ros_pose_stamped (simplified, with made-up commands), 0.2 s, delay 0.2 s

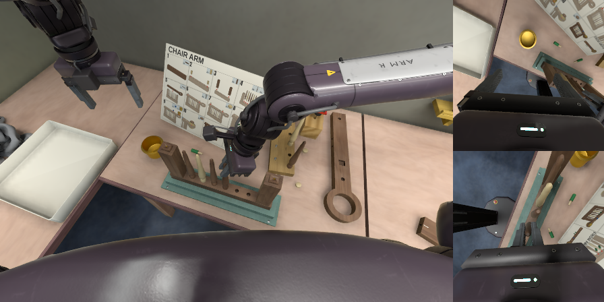R 350 -5 207, -4 36 -93, 99 12 0, 12. L 488 264 334, 0 0 -100, 0 -100 0, 110. Base. Camera 125 -2 683, 51 -2 -86, -4 -100 0
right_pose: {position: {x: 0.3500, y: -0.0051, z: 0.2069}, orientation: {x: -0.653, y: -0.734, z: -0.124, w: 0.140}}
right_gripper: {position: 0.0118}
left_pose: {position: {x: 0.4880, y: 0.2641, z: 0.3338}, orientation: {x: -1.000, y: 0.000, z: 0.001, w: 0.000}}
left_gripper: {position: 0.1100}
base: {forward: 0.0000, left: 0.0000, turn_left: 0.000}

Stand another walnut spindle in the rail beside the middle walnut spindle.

right_pose: {position: {x: 0.3496, y: -0.0059, z: 0.2083}, orientation: {x: -0.653, y: -0.734, z: -0.121, w: 0.141}}
right_gripper: {position: 0.0364}
left_pose: {position: {x: 0.4880, y: 0.2640, z: 0.3335}, orientation: {x: -1.000, y: 0.000, z: 0.002, w: 0.000}}
